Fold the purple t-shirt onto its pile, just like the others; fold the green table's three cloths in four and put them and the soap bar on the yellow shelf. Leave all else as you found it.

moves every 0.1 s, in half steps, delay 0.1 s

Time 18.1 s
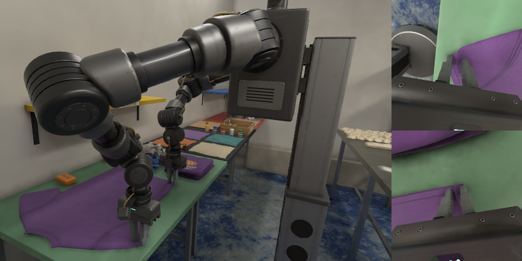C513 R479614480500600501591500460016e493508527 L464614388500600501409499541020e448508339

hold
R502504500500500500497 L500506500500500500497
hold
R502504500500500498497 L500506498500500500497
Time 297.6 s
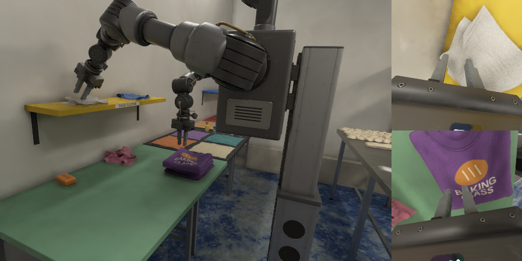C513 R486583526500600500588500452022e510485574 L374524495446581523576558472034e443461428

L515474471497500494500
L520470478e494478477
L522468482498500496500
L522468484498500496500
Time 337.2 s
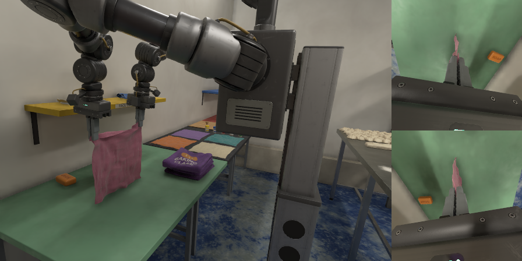C513 R443553484493600498591505459002e483462530 L418554428497600507408494540003e430462368

R542546478502500504500 L541546476504500504500
R544546480503500506500 L542546478503500506500
R544546480503500506500 L544546480503500506500
R544546480501500506500 L544546480503500506500e497526490
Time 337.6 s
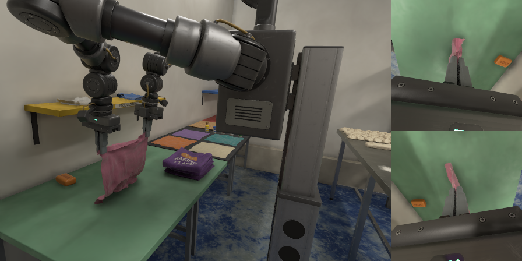C513 R451563479489599499591509459002e482468530 L427563424493599509409490540003e429468363

R544548480501500506500 L544546478501500506500
R544548482503500506500e488526477 L544546478501500506500
R544546482504500504500 L544546480504500504500
R546546480504502504500 L544548480504500504500
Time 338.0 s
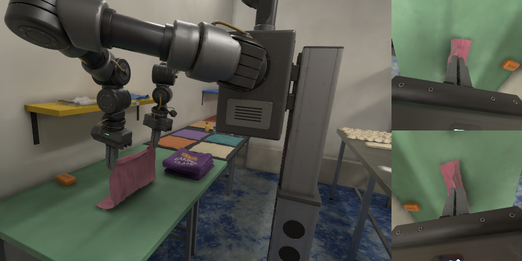C513 R460573475485599501590514460002e480475528 L436573420489599510409486539003e428474361

R546546480502502504500 L544548478502500504500
R546546480 L546546478
R546548480 L546546480
R546548480 L546548480
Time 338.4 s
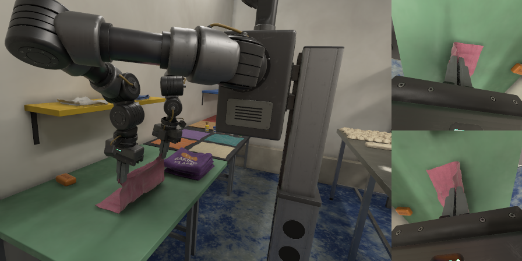C513 R470583471483598502590517459002e477482522 L445583415487598512409483539003e427483361

R546546480500500498500 L546548480498500498500
R546546480 L546546478
R546546480498500498500 L546546478498500498500e499544510
R548546481498500496500 L548546481498500496500e503550506
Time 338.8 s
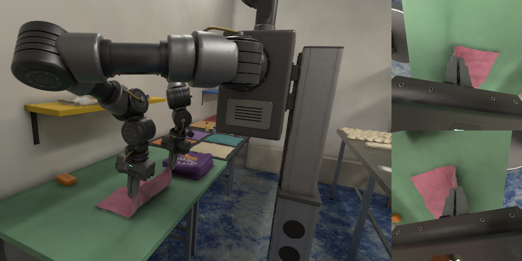C513 R479593467484599502590516459002e476492517 L455593411488599511409485539003e427493363

R548544479498500496500 L548544481498500496500e507564493
R550544477499500494500 L550542477499500494500e513568485
R552540477497500492500 L551540475497500492500
R550538477495498491500 L550538477497502492500
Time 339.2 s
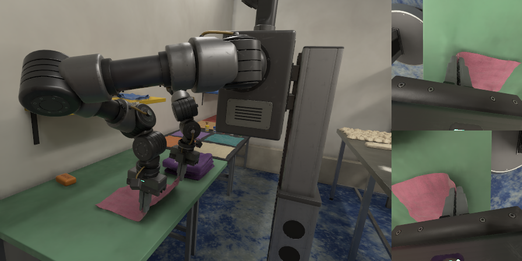C513 R490602462488599500591511459002e476502511 L465602407492599510409489539003e428506362

R542530482497498492500 L544530482497502492500
R533520487497500494500e510544501 L533520487497500494500
R519510492e509534509 L517510492
hold
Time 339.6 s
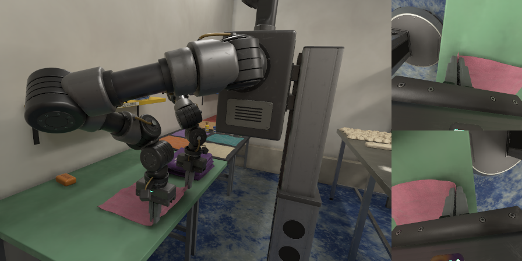C513 R498608459493600497591506459002e477511509 L473608403497600507408494540003e430514362

hold
hold
hold
R496484504498500496500 L496484504498500496500
R489470507497500494500 L489470507499502494500
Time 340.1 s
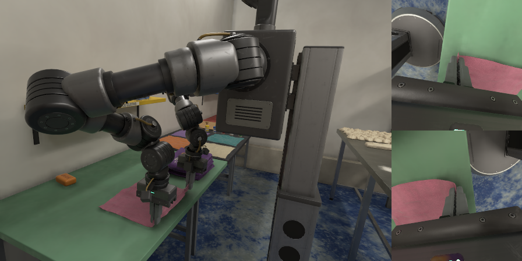C513 R498608459493600497591505459002e478513510 L473608403497600507408495540003e431514361

R479458512495500491500 L481458512497502490500
R468454515493500489500 L472454517497500488500
R462456516491498489500 L464454521497500486500
R458458520491498489500 L458458522497502486500
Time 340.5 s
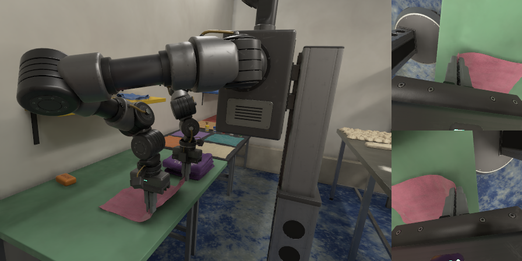C513 R493599461500600493591498460002e478507518 L469599406505600505408502540003e429505361

R456464522491500489500 L454464524497502486500
R454470524491500489500 L452470523497500486500
R449480525491498489500 L449478525497500486500
R445488527489498487500 L447488527497502486500e497480508
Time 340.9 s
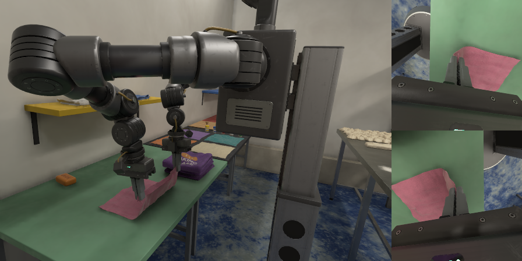C513 R483592466507599487591488461002e480500529 L459592410515599504410513541003e428496358

R445500527489498487500 L447500525497502486500e494488522
R445508527489498487500e506500519 L447508525498500484500e496496526
R447514525491498487500 L447514525496500483500e492506537
R447514527491498487500 L447516525496502483500e494508546
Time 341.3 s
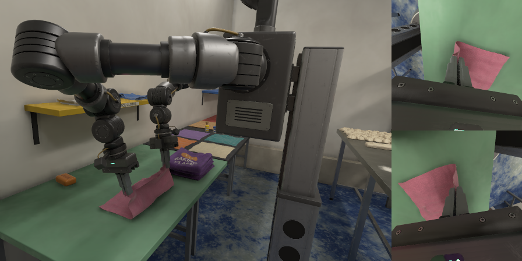C513 R472592471517596480590476464002e482499536 L448592416527596501412524541003e427493362

R452524523491498485500 L452524523496502483500
R452528523491498485500 L454526524495502485500
R456534522491496487500 L458534520495500487500
R460540520493496487500 L462540518495500487500
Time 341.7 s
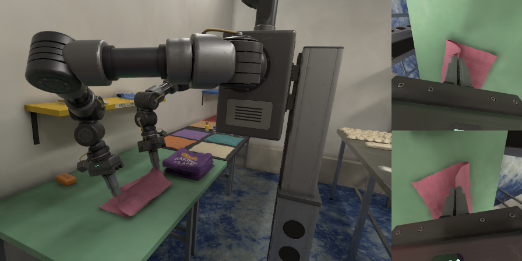C513 R462597476528592474588464467002e481501533 L438597421538593498416535541003e426496372

R464546517495498487500 L464546517495500487500
R468548515497498488500 L468548515495502489500
R477542512497498492500 L477542510495502491500
R483530508498498496500 L485530507
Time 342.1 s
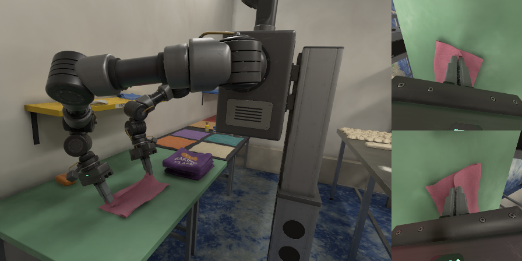C513 R454606479537588471585455471002e479508521 L431607424546589494420544541003e427504386

R491516505500500498500 L494516503498500498500
hold
hold
hold
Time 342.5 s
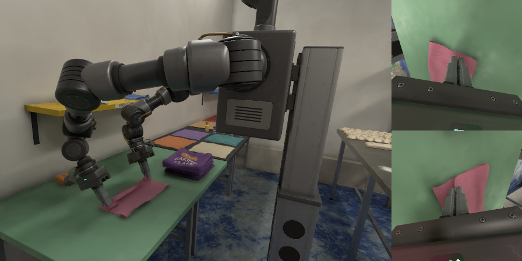C513 R453609480538588471584454471002e478512514 L429610425548588493421546540003e428508393

R500500500
R500500500500500500520 L500500500500500500519
hold
hold
hold
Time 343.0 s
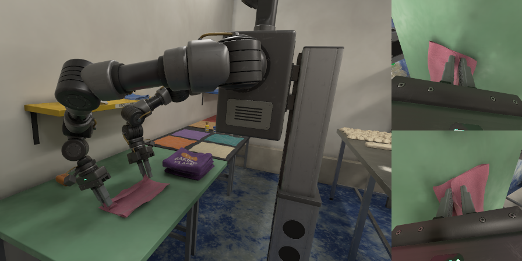C513 R453609480538588471584454471022e478512514 L429610424548588493421546540018e428508392

hold
hold
hold
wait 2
R492492503501500506500 L492492503503498506500
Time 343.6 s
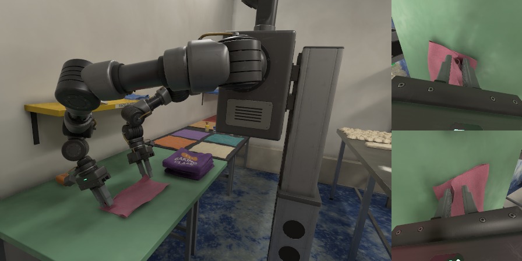C513 R453609480538588471584454471022e478512514 L429610424548588493421546540022e428508392

R485482507507502515500 L483482506507498515500
R483468510512504521500 L482468504508496525500
R487460511516504526500 L485458505507496529500
R491458509514504523500 L490458501506496525500
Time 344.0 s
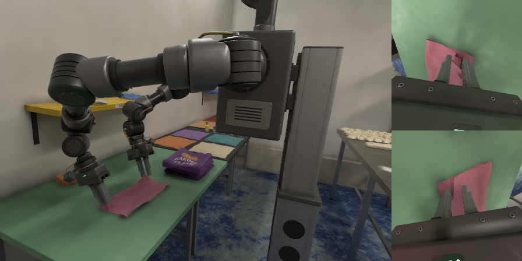C513 R450606481530592474587462468022e479508521 L427607425539592497416537541022e427504386

R496464504511502515500 L494466501504498518500e495466469
R498480502505500507500 L496480500
R498494502502500502500
hold
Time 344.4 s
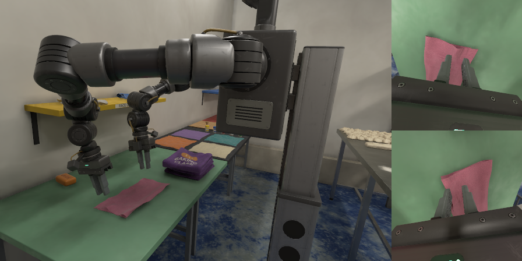C513 R449599482518597481591476465022e479501528 L425599426526597500411524540022e426497378

R500500500
hold
R502496502 L504500502500504502526
R505492509502500502500 L505498509502512504500
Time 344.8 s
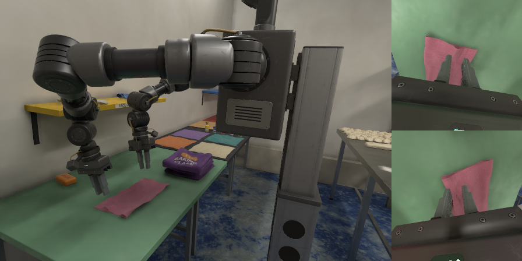C513 R449599483518597481590476465022e479501528 L425599425526597500411524540022e426497378

R508486517504502502500 L509496515504522504500
R514480521504502504500 L514494521505530507500
R517478528506502505500e511472533 L517494528507534509500
R519478530506504505500 L521494530507534509500
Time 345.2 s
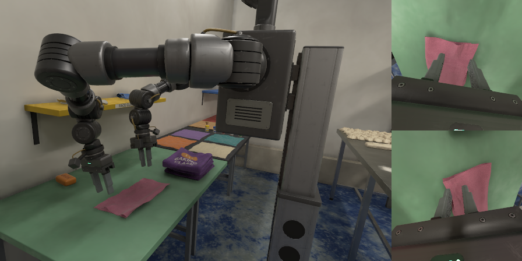C513 R450597485516597483591479463022e481499532 L427599428523597499417520552048e426495381

R521480530506504505500 L521496532507534509500
R521482530504502504500 L521498532507534509500
R525486533504502504500 L523498534507534507500
R525488535506502505500 L523498534507534507500
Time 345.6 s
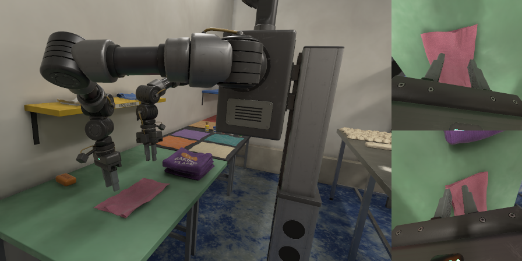C513 R455592492512598486590483461022e483494540 L431598435516599499432512572048e426494386

R525490535506502505500 L525500537505534507500e504490539
R527490533506504503500 L525500537503536506500
R529492533504504502500 L527502537501536506500
R531494535504502504500 L528504539501536506500
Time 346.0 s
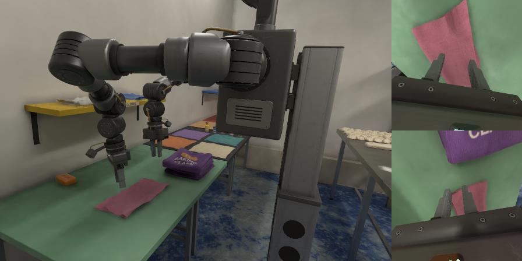C513 R460590499509599490590488458022e487492548 L436598442511599500452506587048e426492393

R533494537504502504500 L528504541503534506500
R537494538506502503500 L528504541503534506500
R537494538506504503500 L530504541502536504500
R535494538506504503500e523486534 L530506541502536504500
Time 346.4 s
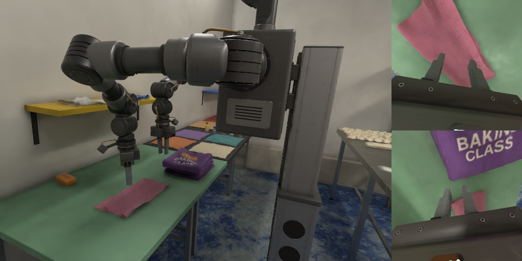C513 R467589506506600493589492456022e492490556 L441599451507600499475503597048e428492403

R535496538506504503500e523486532 L528506541503536506500
R533498535504502502500e525490531 L526506539503534506500
R536498540504502504500 L530510543502534504500
R548498549504502502500 L537516554500536504500e531506569
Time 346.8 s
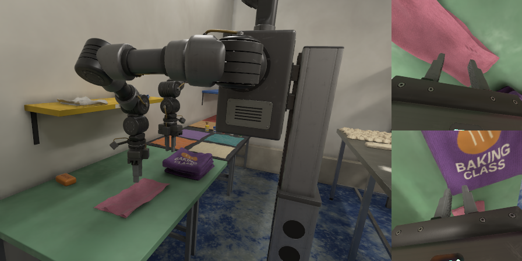C513 R474588514503600496589495454022e498488562 L447600459502600499501501600048e432493414

R555500556504502502500 L542524562498536504500
R557500558504502502500 L544530565498536504500e541534570
R551500551504502502500 L537532554498530502500e535550552
R537500538 L526528539500524502500e527550533
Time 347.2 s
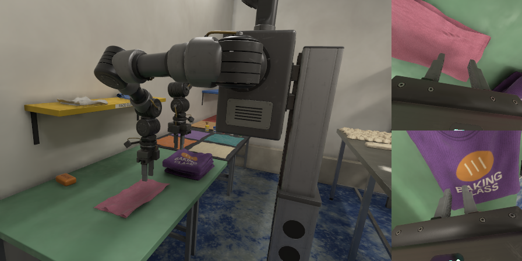C513 R484588525501600499588499452022e507487572 L455605471500600497527503596048e439497428

R520500520 L514520521500516502500e517534516
R509500507502500500500 L507510509
hold
hold
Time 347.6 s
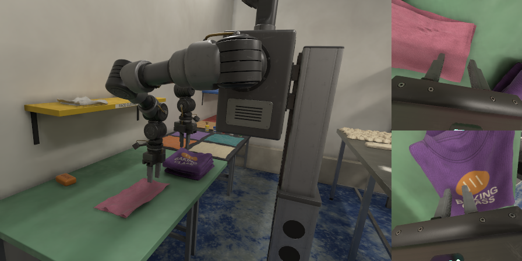C513 R489588531500600500588500452022e513487577 L459609477498600497539504592048e443504433

hold
L500512500
L502526500
L502526500
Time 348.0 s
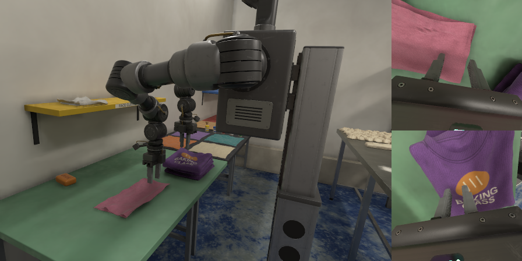C513 R490588531500600500588500452022e513487577 L459611477498600497539504592048e443504433

L500518500e502524496
L500512500e501522494
L500510498e501522494
L500506500e501514494
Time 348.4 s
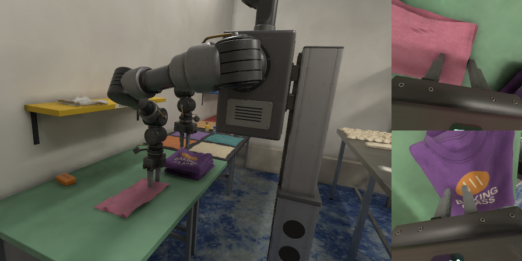C513 R490588531500600500588500452022e513487577 L460614477498600497539504592048e444509433

hold
hold
hold
L500506498498500500492
hold
